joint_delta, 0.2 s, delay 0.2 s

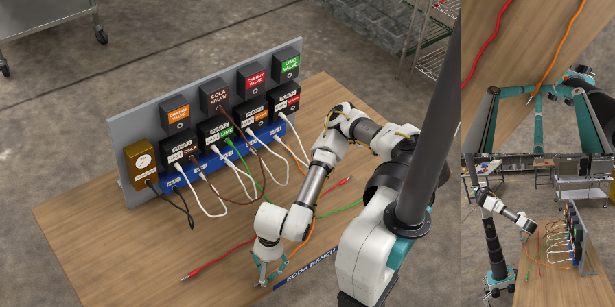R joints 57 37 -109 130 44 -80 -67, 306 -53 17, 0 0 -100, -98 19 0, 11, tips 0 -14 197, 9 5 196, -8 6 197. Torso joints 468. Base. Camera -151 703 1492, 42 -54 -73, -80 -60 -1

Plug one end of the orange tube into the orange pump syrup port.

R495500497493493505499518t500493502i509505503m490504503 B500500500
